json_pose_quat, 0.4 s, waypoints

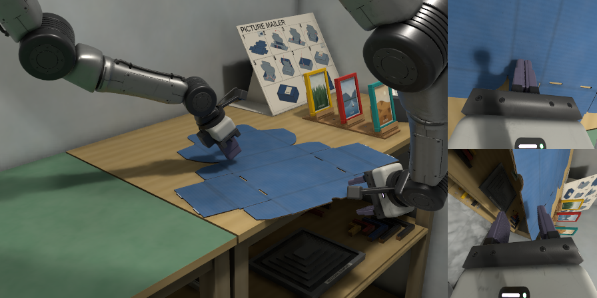R 359 -443 8, 60 62 -50, 35 36 87, 52. L 468 -133 36, 36 -35 -86, -69 -72 1, 0. Base. Camera -616 -434 488, 89 26 -37, 28 -96 -2
{"right": {"position": [0.359, -0.443, 0.008], "rotation": [0.187, 0.325, 0.802, 0.465], "gripper": 0.052}, "left": {"position": [0.468, -0.133, 0.036], "rotation": [0.100, 0.896, -0.360, 0.240], "gripper": 0.000}, "base": [0.000, 0.000, 0.000]}

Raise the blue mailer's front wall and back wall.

{"right": {"position": [0.386, -0.415, 0.009], "rotation": [0.189, 0.328, 0.801, 0.463]}, "left": {"position": [0.468, -0.135, 0.022], "gripper": 0.005}}
